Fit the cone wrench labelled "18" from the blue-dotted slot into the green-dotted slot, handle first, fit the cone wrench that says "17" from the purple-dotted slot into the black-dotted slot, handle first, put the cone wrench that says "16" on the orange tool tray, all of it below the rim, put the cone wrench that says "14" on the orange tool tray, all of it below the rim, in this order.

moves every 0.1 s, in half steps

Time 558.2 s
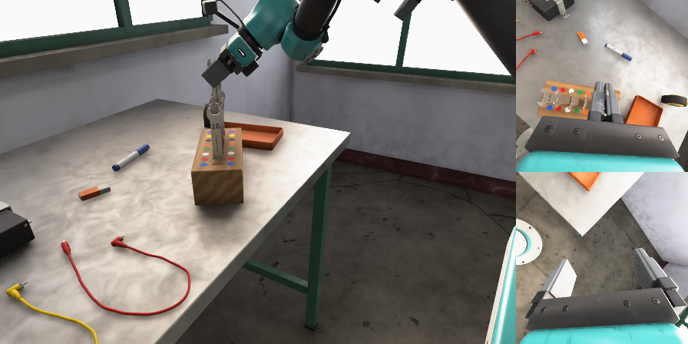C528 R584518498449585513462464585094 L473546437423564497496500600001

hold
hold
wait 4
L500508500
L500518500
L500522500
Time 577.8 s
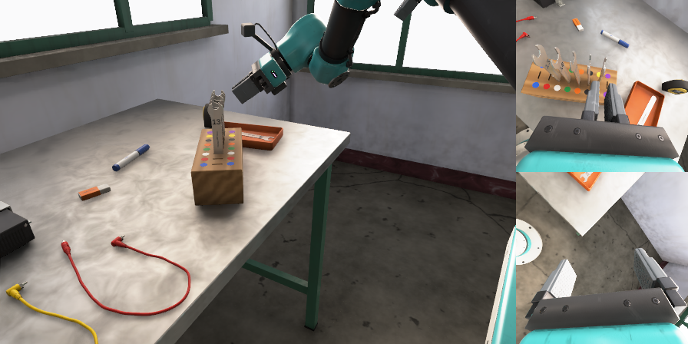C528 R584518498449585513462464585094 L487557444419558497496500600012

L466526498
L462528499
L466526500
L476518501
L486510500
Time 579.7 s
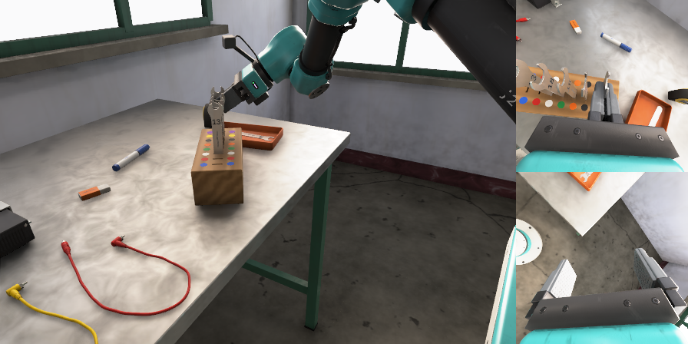C528 R584518498449585513462464585094 L478561443419558497495500600001

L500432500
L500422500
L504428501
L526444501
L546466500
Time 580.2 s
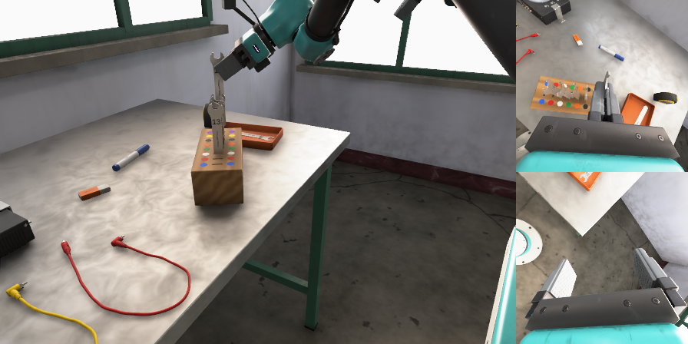C528 R584518498449585513461464585094 L480543443419558497496499600001

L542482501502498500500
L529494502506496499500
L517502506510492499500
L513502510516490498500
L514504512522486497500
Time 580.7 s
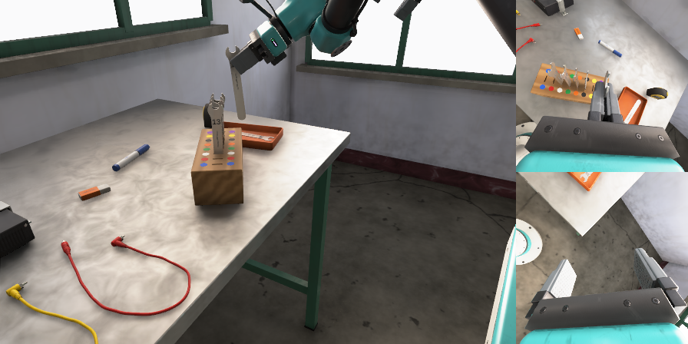C528 R584518498449585513462464585094 L487541445419559497491493599001

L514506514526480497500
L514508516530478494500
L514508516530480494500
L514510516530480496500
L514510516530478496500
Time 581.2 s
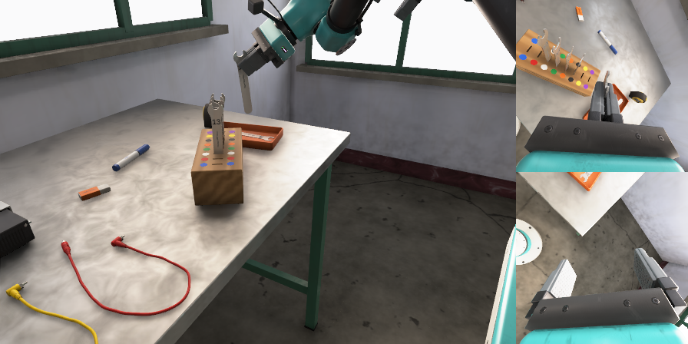C528 R584518498449585513462464585094 L491543449422562498473469591001

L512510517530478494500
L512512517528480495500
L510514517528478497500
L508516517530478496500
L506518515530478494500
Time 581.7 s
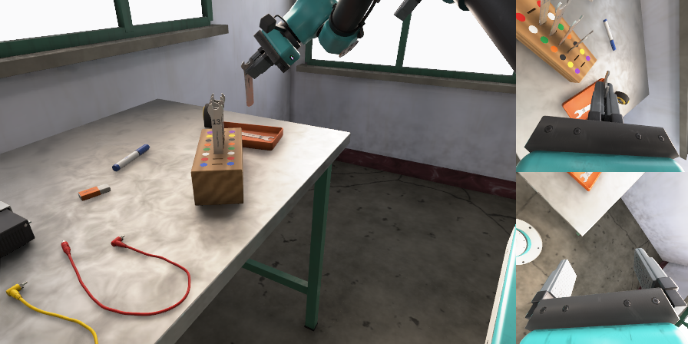C528 R584518499449585513462464585094 L495547454424566500453445569001

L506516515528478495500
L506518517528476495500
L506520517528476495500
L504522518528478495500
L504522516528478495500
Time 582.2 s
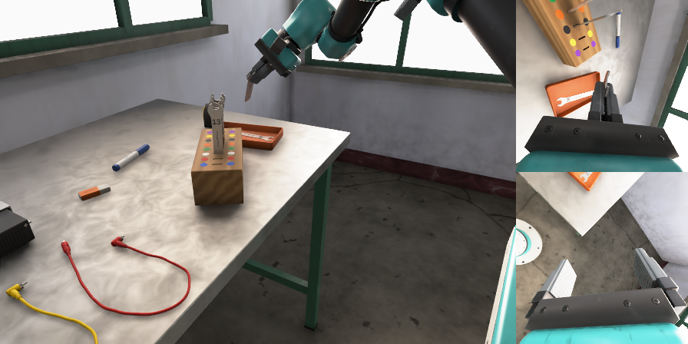C528 R584518498449585513462464585094 L496552459428569502437433540001

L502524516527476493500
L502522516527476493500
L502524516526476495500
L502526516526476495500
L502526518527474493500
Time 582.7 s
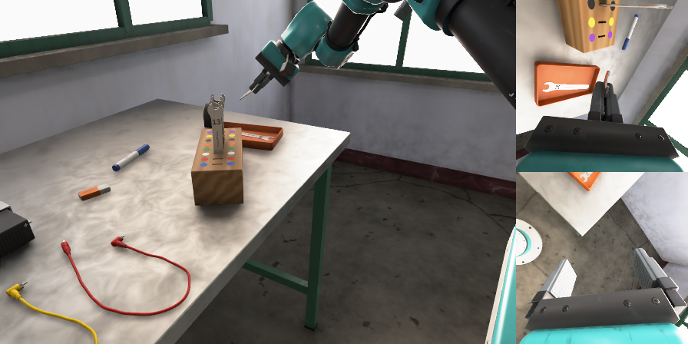C528 R584518499449585513462464585094 L496559463431572503428431506001

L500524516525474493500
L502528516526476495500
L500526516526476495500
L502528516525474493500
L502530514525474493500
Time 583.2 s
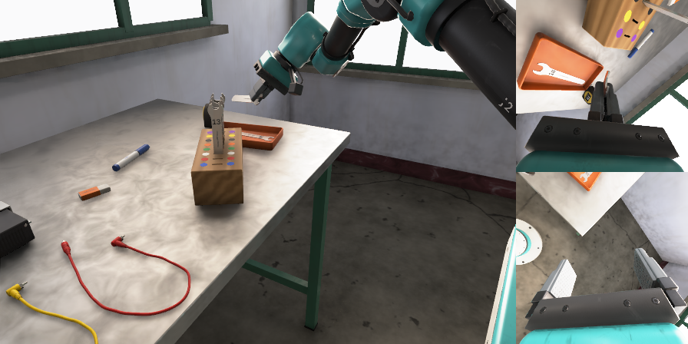C528 R584518499449585513462464585094 L496566467434575505427437475001

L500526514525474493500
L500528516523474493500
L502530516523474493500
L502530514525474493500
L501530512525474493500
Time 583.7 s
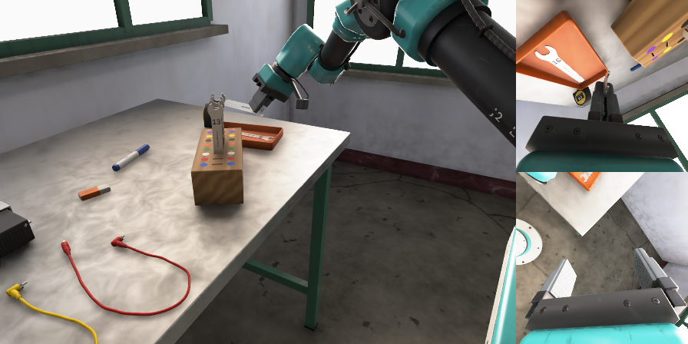C528 R584518498449585513462464585094 L497574472438578507435453441001

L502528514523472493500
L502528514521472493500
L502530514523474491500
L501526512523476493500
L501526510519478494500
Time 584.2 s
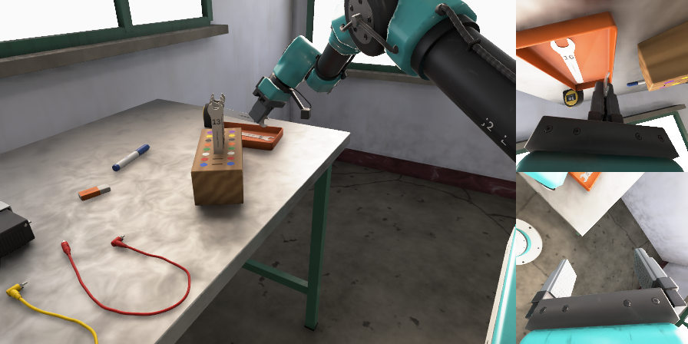C528 R584518498449585513462464585094 L497582475441580509450472418001

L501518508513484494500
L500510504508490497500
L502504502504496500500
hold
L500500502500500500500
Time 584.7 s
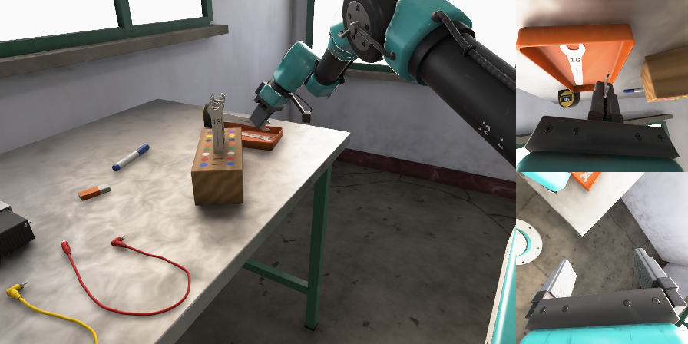C528 R584518498449585513462464585094 L497585476442581509457480412001

L500500502
hold
hold
L500502498498498498500
L500502498497498494500
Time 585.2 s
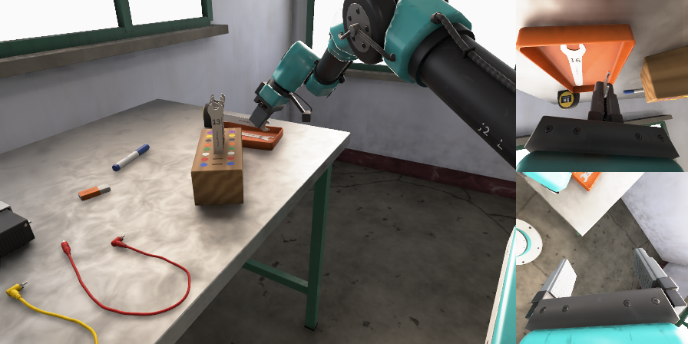C528 R584518498449585513462464585094 L497585476443582508458480412001

L498504500495498491500
L498508498495496489500
L500520500497496492500
L500530500498498496500
L500536500
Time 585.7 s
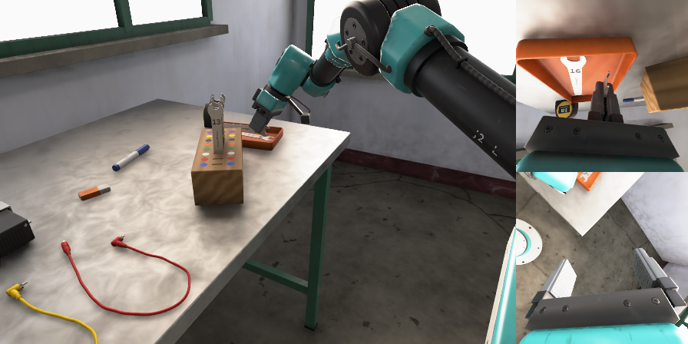C528 R584518498449585513462464585094 L497591476449586504458479411001

L500530500
L500524500
L500516500
L500508500
L500502500500500500512
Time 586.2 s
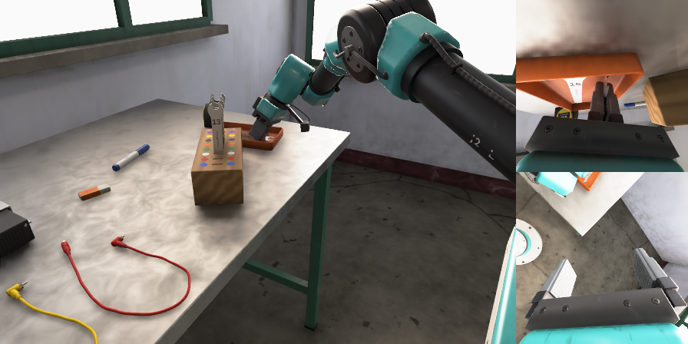C528 R584518498449585513462464585094 L497596476449586504458479411001

hold
hold
hold
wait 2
L503496506
L506492513
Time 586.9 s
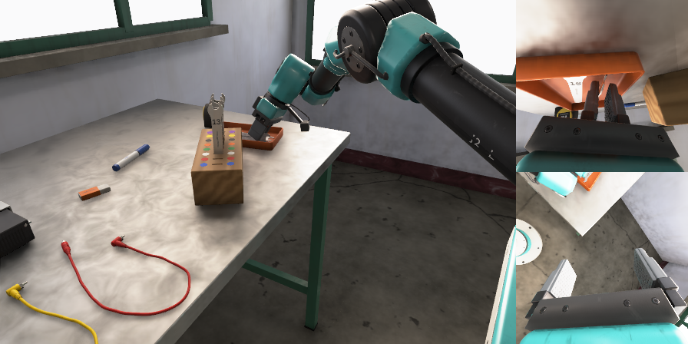C528 R584518498449585513462464585094 L497595476449586504458479411013

L510488517
L508480517
L505462511
L504444501
L509422489
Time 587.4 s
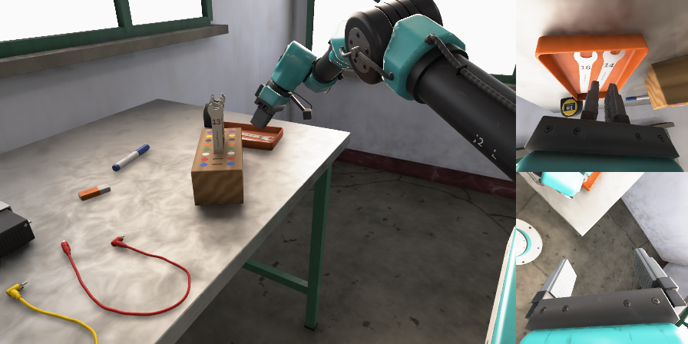C528 R584518498449585513462464585094 L499588480449586504458479411013

L513412476500500500540
L519408461500500500540
L522418451500500500540
L522420447500500500540
L518432453500500498540
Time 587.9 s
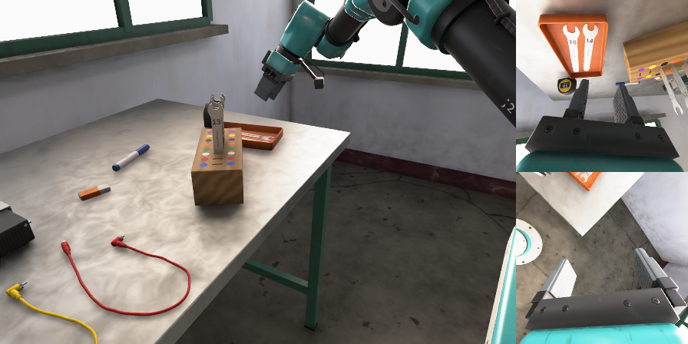C528 R584518498449585513461464585094 L504565471449586505458480411041

L514452468500500498540
L508470481500500500539
L503488492
hold
L500500500
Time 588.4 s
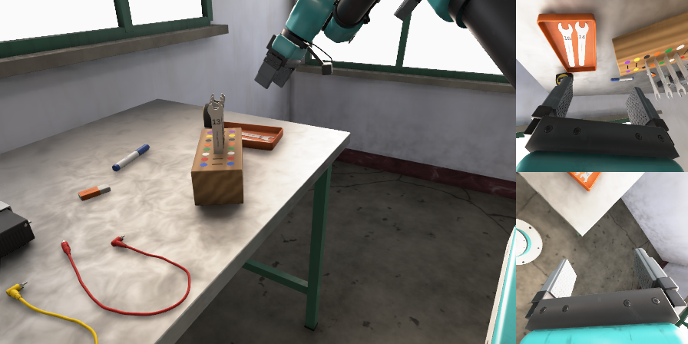C528 R584518498449585513462464585094 L507556464449586505458480412090

hold
hold
hold
hold
hold
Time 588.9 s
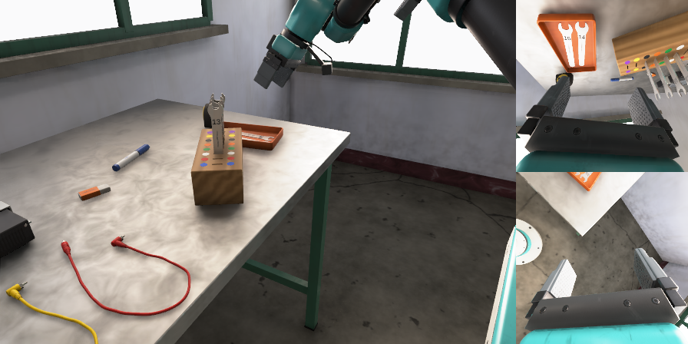C528 R584518498449585513462464585094 L507556464449586505458480412093

hold
hold
hold
hold
hold
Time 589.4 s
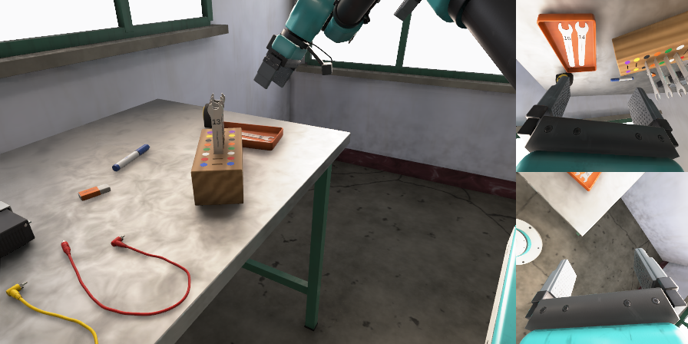C528 R584518498449585513462464585094 L507556464449586505458480412093

done
